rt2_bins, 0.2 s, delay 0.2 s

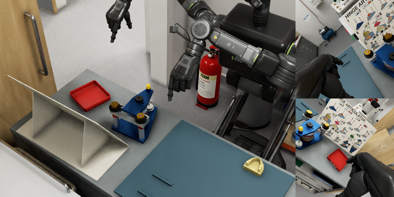R 340 -468 227, 0 0 -100, 100 0 0, 72, tips 15 -12 123, 16 105 124, 6 44 74, -10 40 66, -21 39 60. L 498 -74 242, 0 0 -100, -100 0 0, 72, tips 15 12 123, 15 -106 124, 6 -44 74, -10 -40 66, -21 -39 59. Base. Camera 1465 540 1293, -57 -45 -69, -60 80 -2

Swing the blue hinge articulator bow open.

0 129 130 122 134 126 139 64 128 128 128 128 128 128 128 128 128 128 128 128 128 128 128 128 128 128 128 128 128 64 128 128 128 128 128 128 128 128 128 128 128 128 128 128 128 128 128 128
